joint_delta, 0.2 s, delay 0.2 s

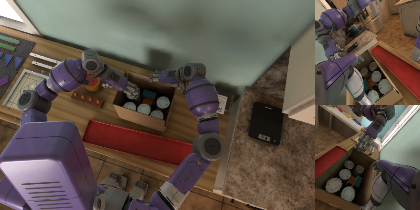R joints 96 30 -80 61 113 -76 -57, 546 -103 308, 0 -3 -100, 7 100 -3, 96, tips 14 -35 109, 21 128 108, 4 127 111, -12 126 108. L joints 81 40 -60 91 101 -83 -44, 454 100 307, 1 3 -100, 3 100 4, 96, tips 15 36 106, 21 -130 107, 4 -130 108, -13 -131 104. Torso joints 534. Base. Camera 132 -187 1219, 33 10 -94, 31 -95 1

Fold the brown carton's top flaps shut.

R483501555513455477518500t501499498i500501499m500504497r500504496 L493493527504486483507500t500500500i500500500m500500500r500501500 T493
